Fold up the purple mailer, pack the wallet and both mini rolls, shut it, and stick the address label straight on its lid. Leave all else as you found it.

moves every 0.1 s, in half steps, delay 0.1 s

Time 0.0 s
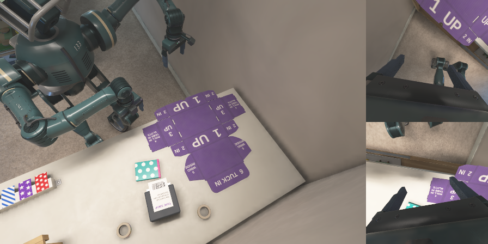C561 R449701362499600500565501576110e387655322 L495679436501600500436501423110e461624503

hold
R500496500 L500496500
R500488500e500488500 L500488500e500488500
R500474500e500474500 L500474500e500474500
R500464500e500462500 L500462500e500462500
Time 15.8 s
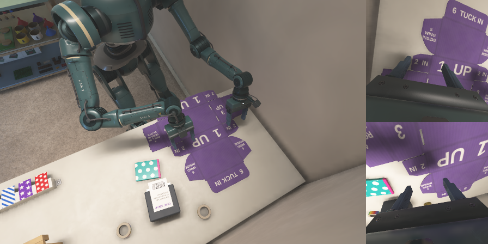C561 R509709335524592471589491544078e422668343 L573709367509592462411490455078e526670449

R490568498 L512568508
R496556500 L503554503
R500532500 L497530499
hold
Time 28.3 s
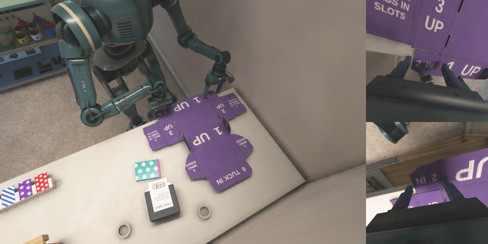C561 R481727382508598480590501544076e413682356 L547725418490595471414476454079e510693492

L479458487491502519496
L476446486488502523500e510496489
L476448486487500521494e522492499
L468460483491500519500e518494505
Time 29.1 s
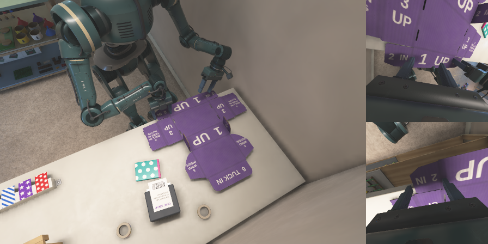C561 R481727382508598480590501544076e413682356 L534711411468586460423452458057e513692491

L465526481495500509490
L469538481497500508500
L476548485498500505500
L484548490
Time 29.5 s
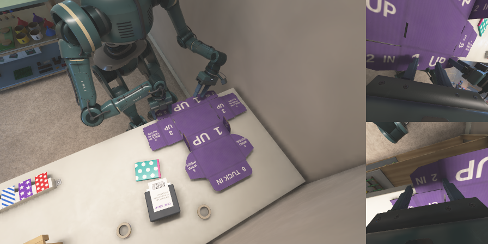C561 R481727382508598480590501544076e413682356 L527717407463583457426446460043e510693491

L490544493
L496528495
hold
hold
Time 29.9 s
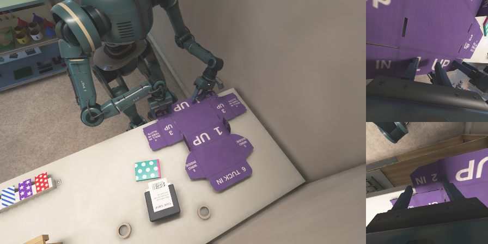C561 R481727382508598480590501544076e413682356 L525723406463582457426446460042e507694492

R496494506 L510484517505500491507
R493474514e514498498 L522466538513502479518
R489470529499500503500e514500502 L537472558518502466500
R484478542499500498500 L543496571521502460520
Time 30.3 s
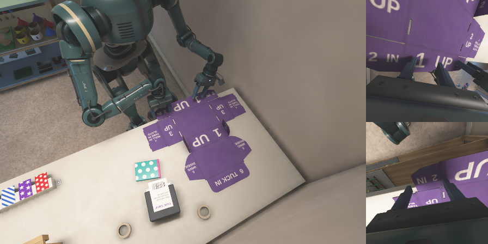C561 R480724384507598480590503544078e414682356 L529719411472588462420456458057e509694494

R479490551501500497500 L545512576522502457500
R480496553501500497500 L546514574522504457509
R484498542 L538510560519504465500
R487500530502500499500 L529508544515502474500
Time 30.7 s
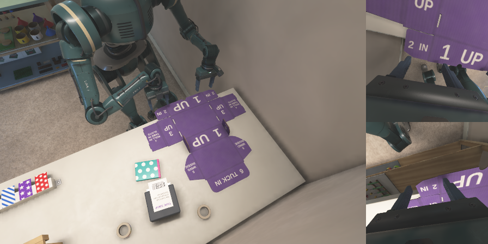C561 R476722395509598481590501544078e415684359 L538721427501597477411490456078e513690505

R494500516 L515504524507500486500
hold
hold
hold
hold
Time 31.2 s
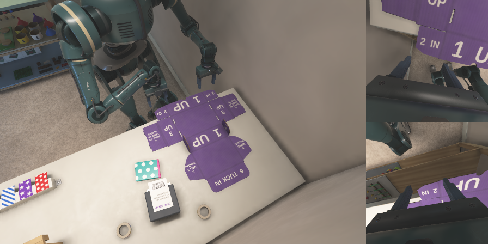C561 R475722398509598481590500544078e415686361 L541721431509598481410500456078e514688510

R498518505 L497520503
R497534508 L495536504
R500540504 L498542501
R504532494 L503534492
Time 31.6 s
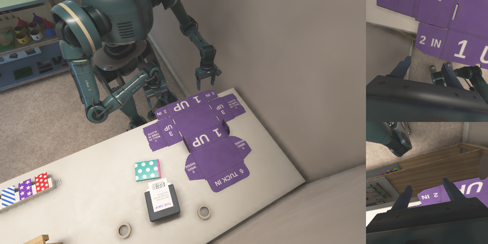C561 R475726399509598481590500544078e414686362 L540726431509598481410500456078e513689511

R509520481 L509520481
R515508469e501488482 L515506469
R517500468e504488480 L515500469
R511500475e502492486 L511500475
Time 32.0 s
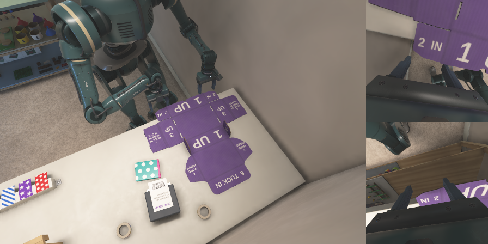C561 R477730394509598481590500544078e413686361 L543730427509598481410500456078e513690508

R506496489 L505496487
R502490499 L501490497
R500478504 L498478505
R500470500 L503468501
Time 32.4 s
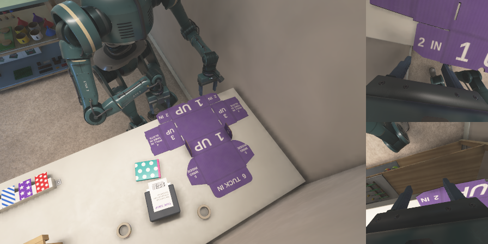C561 R478728392509598482590500544078e413684359 L543728425509598481410500456078e514690504

R509468467497500503500 L525464473495500509500
R521472434496500506500 L548466446492500517500
R527492424 L549488434493500514500
R527514438 L535512441
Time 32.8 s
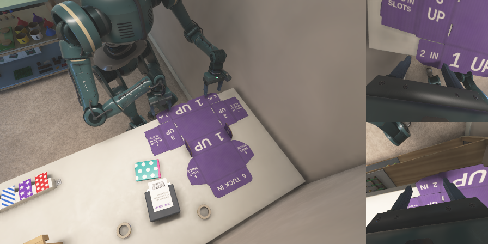C561 R481722383507598480590503544078e415682356 L550721418502597478411492456078e519689498

R517530464 L516530467
R506534489500500500500 L504534489500500500500
R500524500 L500524500
hold
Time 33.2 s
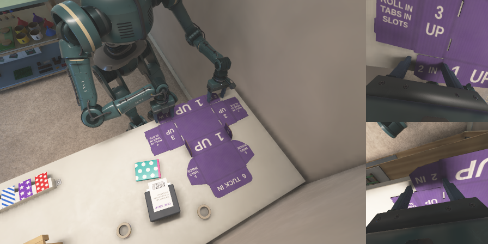C561 R484726377507598480590503544077e415680354 L553726412501597477411490456077e521688490

hold
R498516501 L489506494
R498518501 L477502488
L471502484499502503500
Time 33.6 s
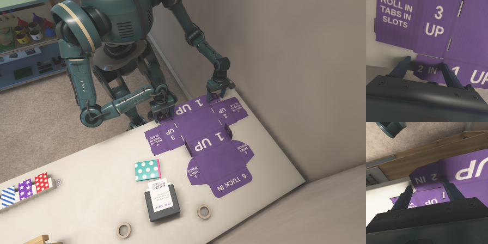C561 R484726377508598480590501544076e414680354 L552726411502597478411492456078e521688490

L475502487
L482494490
L483484492496502506500
L481470491496502511500
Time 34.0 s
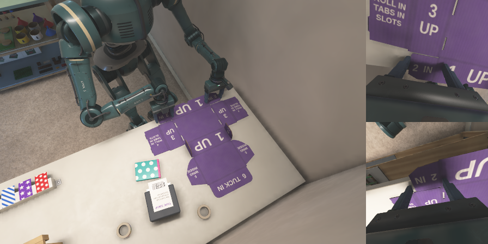C561 R484726377508598481590501544076e414680354 L550725410503598478411493455081e520689489

L477462488495502513500
L469458485494502516507
L469462485492502517500
L499480498492502517500
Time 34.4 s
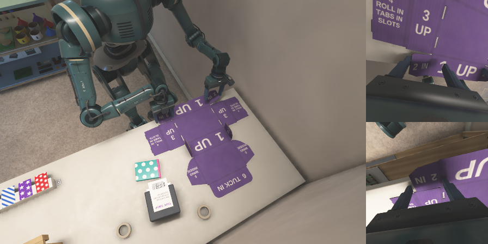C561 R484726377508598481590501544076e414680354 L547717409496597475411486456079e521688488

L540500517492500512500
L547536521496500506500
L525564511e487506510
L494552496499500503500
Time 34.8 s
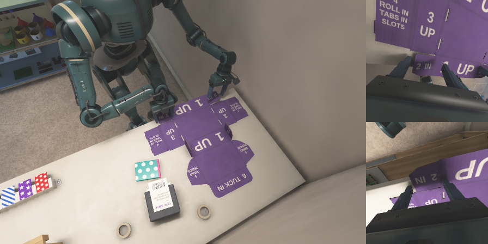C561 R484726377508598481590501544076e414680354 L552720411489595472413477457078e522687489

L475518487498500505500
L477482488496500511500
L483460492492500517497
L485448491489500520500
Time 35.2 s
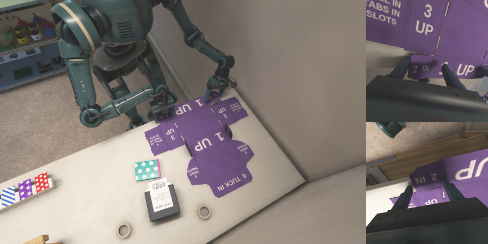C561 R484726377508598481590501544076e414680354 L548722409484594469414471458078e519689488

L476446486489502520493
L468458482491500519500
L462472480494500516491
L460488479495500513500
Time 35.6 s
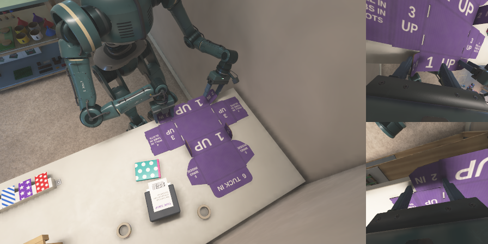C561 R484726377508598481590501544076e414680354 L543712406471588463419457460067e520689486

L458502479494500511489
L461514480494500511500
L466526482496500511490
L468538483497500508500
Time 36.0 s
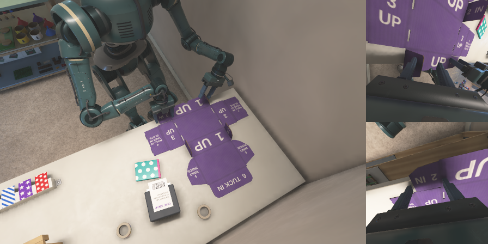C561 R484726377508598481590501544076e414680354 L534712402464584459423449462047e516691484

L472548486498500505500
L482550490499500503500
L490546493
L498528496
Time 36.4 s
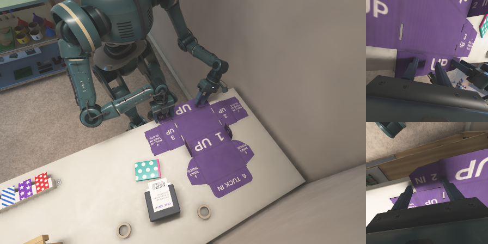C561 R484726377508598481590501544076e414680354 L529721400461582458425446463042e511693484

hold
hold
R498512501506502493500e481498493
R501506502512502482500 L498518496
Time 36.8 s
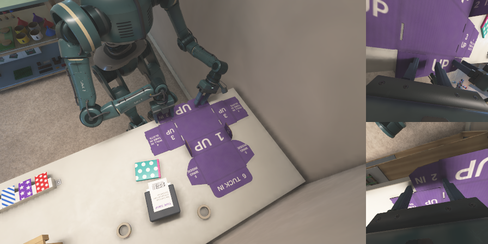C561 R484727377509598481590500544077e414680354 L529722400462582458424446463041e511693484

R506502504507500486500
R514502507
R523504512
R525504513
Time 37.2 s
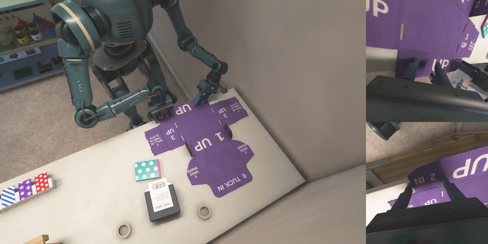C561 R485726378516597485589492544079e410680352 L529722400462583458424446463041e511693484

R519496509503500497500
R518486510505500491500
R518470510506500489500
R521458512507500486500
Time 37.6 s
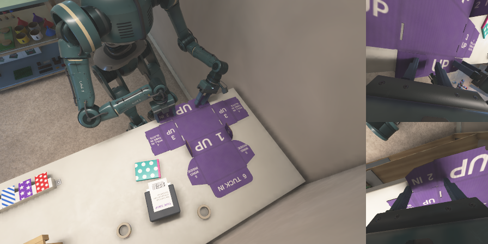C561 R486725378516597485590492543081e412680353 L530722400462583459424447463042e511693484

R529454516509498485506
R529456516510498482500
R503474501509500481500
R466502482507500486500e429484479
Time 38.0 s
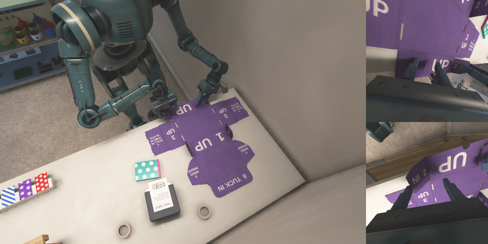C561 R490715380525596489588482543078e413679352 L530722400463583458424447463042e511693484

R458538479e430488485
R478564490e455500503
R506554504502500499500
R527518512502500495500
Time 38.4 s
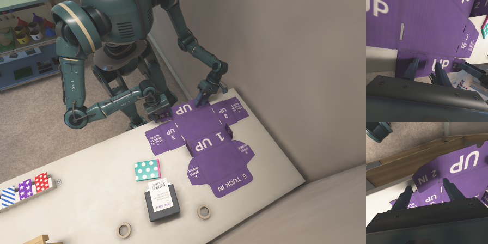C561 R483724377529595491588478543078e401678350 L530722400463583458424447463042e511693484

R528482514506500489500
R521462508509500481500
R520450506512500477497
R526448510512500477492
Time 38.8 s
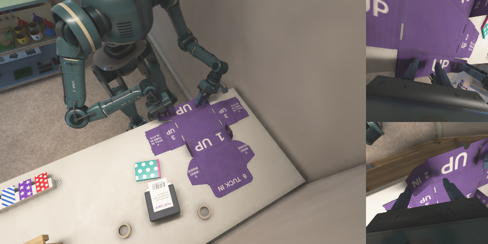C561 R488719379538593495585468542078e401678351 L530722400463583458424447463042e511693484

R535458515510500482500
R541472519509500485491
R544486520507500486500
R544500520505500487489
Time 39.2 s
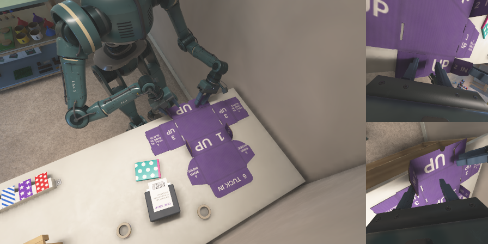C561 R495711383549587501580455539061e402679351 L530722400463583458424447463042e511693484

R541516519506500489500
R537526519505500491490e513512514
R531538515504500494500
R527546512502500495500
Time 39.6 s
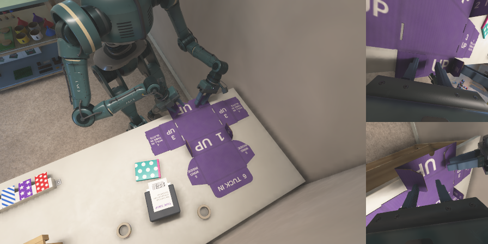C561 R504714387555583504576447537043e406682355 L530722400463583458424447463042e511693484

R519552509
R513546505
R505528502
R504522500
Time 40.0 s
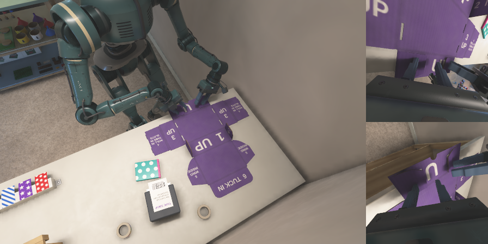C561 R507722388557582504575446537042e407684358 L530722400463583458424447463043e511693484

hold
hold
R498474496501500502503 L499472503
R490430493499498503508e511482475 L509428505500502500506
R485404491494490505500e522470462 L526402504500510489500e547478488
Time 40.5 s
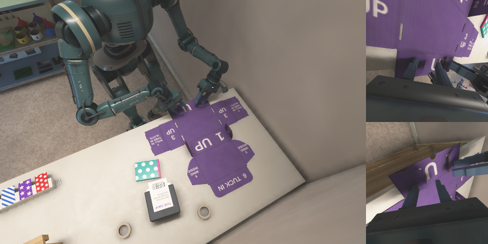C561 R506718388555583504576448538047e407684358 L530718400462583459424447463043e511693484

R479418496484478509503 L530414504499520483500e573460496
R488448503479462507500 L533446496494534481500e573456496
R499478512476450504500 L532476488488548483500
R505492515475444503500 L529492482486556482500
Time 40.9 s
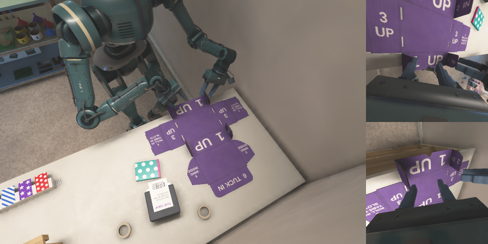C561 R503704388550586505569456558053e413677350 L536703400465586463413456479048e524686483

R506496517475442503505 L530496480484556483497
R506500517477444502500 L529500481484554483500
R506500517476444500500 L530500480484556483496
R507502515476444500500 L529500481484556483500
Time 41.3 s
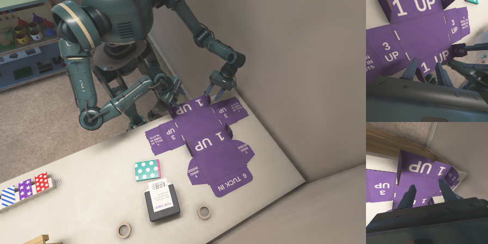C561 R505703391546588509539471588058e418672346 L543702396461587469408467522044e532679478

R507502516477442502505 L528500479484556483500
R510504517477444502500 L528502479484556483500
R513506518475444503503 L529502476483556481496
R517510519475444503500 L528504474483556481500
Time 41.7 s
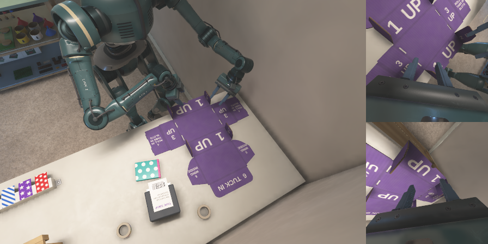C561 R506704395541590512499488599066e425667344 L549702391460588475422481560040e537672471

R525514522476444504506 L527510468486556482494
R543526527475452509500 L524520452489550481500
R562540531475462513505 L518534437493542479496
R576554532480478513500e597490560 L509560437496526482500
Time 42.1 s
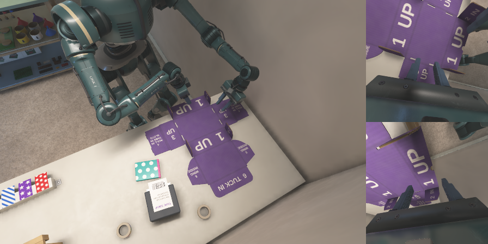C561 R514708400533594509463504593076e437663346 L554705383463591482450496586030e540664461

R577562529483494512500 L500582447501510487500
R557560520488500508500 L497582469
R531554510492502501500 L497566488
R512546503 L499558498
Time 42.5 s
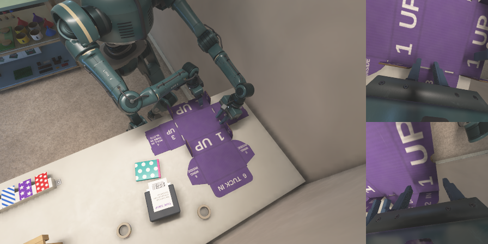C561 R527720405524597500456511589077e454663359 L555721374468594485457500590030e534659447

R503538501 L499552498
R500522500499500498500 L499532498
hold
hold
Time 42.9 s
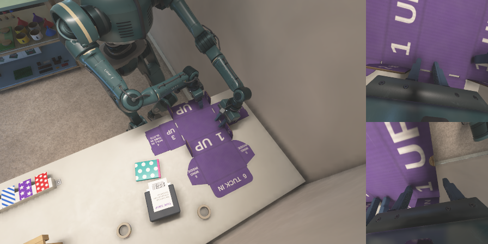C561 R528727406526597498457513589077e455665362 L555726374469594485457500590030e532658443

R501502497
hold
hold
R503502497
R503504497
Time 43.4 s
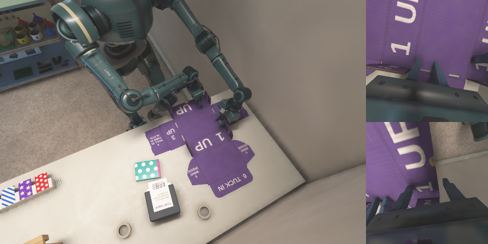C561 R528727405526597498457513589077e454666362 L555726374469594485457500590030e532658443

hold
hold
hold
R509500487 L498526501
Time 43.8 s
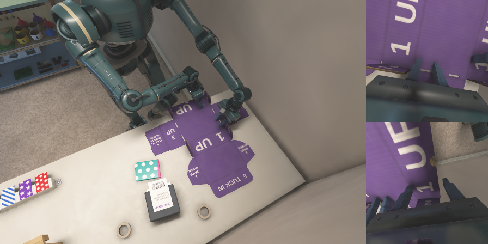C561 R528727405526597498457513589077e454666362 L555726374469594485457500590030e532658443

R515500476 L498530501
R517502470
R516504471503500501500
R515502474
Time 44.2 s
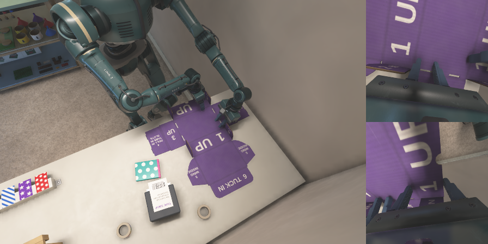C561 R530727402525597499456512589080e455665362 L555726374469594484457501590030e532658442

hold
R510500482
hold
R510500482497502499508
R512494477
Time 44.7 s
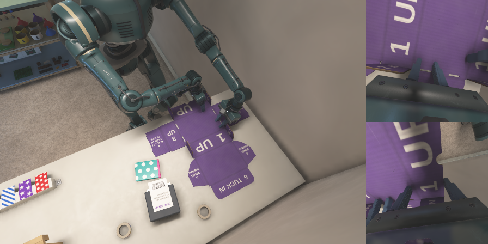C561 R530727401525597501456510589080e454665361 L555726373469594484457501590029e531657442

R515484474497502499500
R515474474495504498500
R515466476490504493500
R516462473485504491500
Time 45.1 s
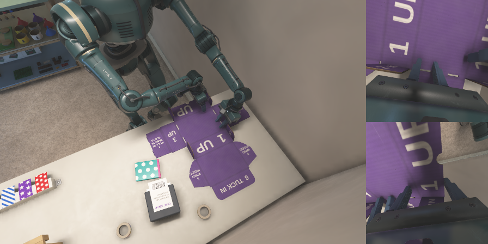C561 R531724400524597502455509589082e455664360 L556726373470594484457502590028e531657442

R518458468483504492500
R520462462485504491500
R519468465485504491500e506474484
R503480497
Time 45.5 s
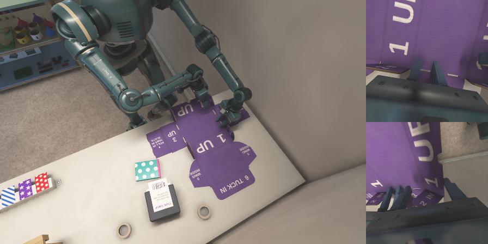C561 R532716397527596495456517588082e456660358 L556726373470594484457502590028e531657442

R482496539
R475528553500500500500
R483558536503500501500
R494564511
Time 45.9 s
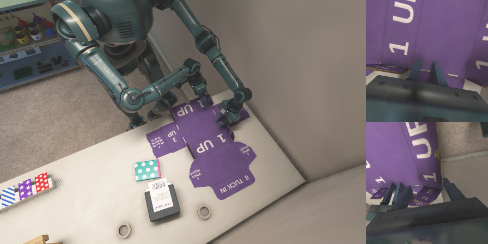C561 R530715402530595490458522588078e457660359 L556726373470594484457502590028e532658442

R504548494503500501500
R512528477
R518508466500500500500
R516488471495500498500
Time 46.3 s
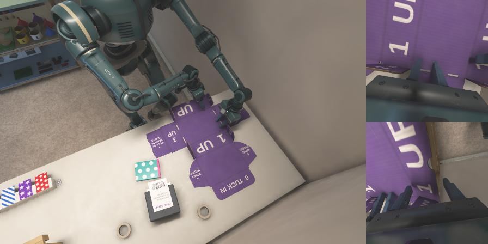C561 R530725402529595492458521588078e455664361 L556726373470594484457501590028e532658442

R510470482489500496500
R508458483487500495500
R508456479489500496497
R504462470503500501500
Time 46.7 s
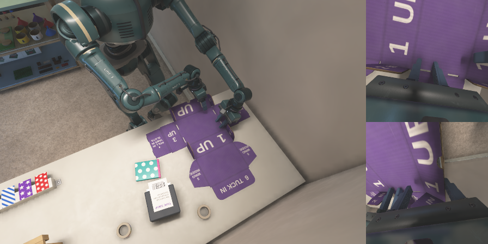C561 R532720397531594486458527587079e456661360 L556726373470594484457502590028e532658442

R500474461517500508494
R498484451525500513500
R495498450525500513489e477488469
R492524458525502511500
